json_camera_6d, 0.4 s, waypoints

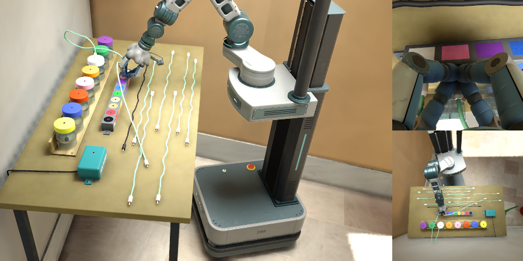R -305 -249 1919, -53 66 53, -67 5 -74, 4, tips 0 -9 152, 8 0 151, 0 14 155, -15 0 155. Base. Camera 1049, 6 -79 -61
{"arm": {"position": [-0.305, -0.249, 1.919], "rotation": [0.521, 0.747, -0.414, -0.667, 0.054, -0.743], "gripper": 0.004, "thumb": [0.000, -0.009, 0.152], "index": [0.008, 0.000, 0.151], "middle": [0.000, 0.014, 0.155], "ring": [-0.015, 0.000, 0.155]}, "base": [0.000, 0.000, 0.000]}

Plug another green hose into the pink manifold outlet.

{"arm": {"position": [-0.307, -0.253, 1.917], "rotation": [0.529, 0.736, -0.422, -0.677, 0.067, -0.733], "gripper": 0.033, "thumb": [0.000, -0.027, 0.157], "index": [0.026, 0.000, 0.157], "middle": [0.000, 0.026, 0.158], "ring": [-0.027, 0.000, 0.158]}, "base": [0.000, 0.000, 0.000]}
